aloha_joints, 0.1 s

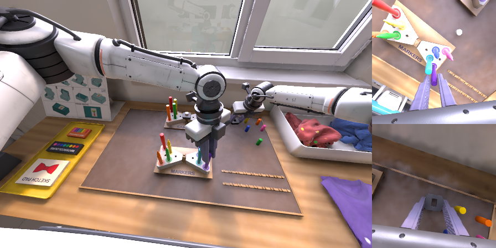R joints 92 27 -118 62 -85 48 27, 669 -224 26, 34 6 -94, 17 -99 0, 45. L joints 106 9 -106 97 113 -69 -54, 366 -51 139, -13 -13 -98, 70 -71 0, 21. Torso joints 319. Base. Camera 149 8 528, 68 6 -73, 9 -100 0
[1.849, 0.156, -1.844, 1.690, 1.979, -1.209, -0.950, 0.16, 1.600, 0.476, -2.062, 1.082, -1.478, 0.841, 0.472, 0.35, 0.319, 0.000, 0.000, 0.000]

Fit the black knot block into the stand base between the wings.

[1.857, 0.159, -1.834, 1.691, 1.987, -1.219, -0.949, 0.16, 1.612, 0.481, -2.061, 1.093, -1.478, 0.850, 0.475, 0.26, 0.319, 0.000, 0.000, 0.000]
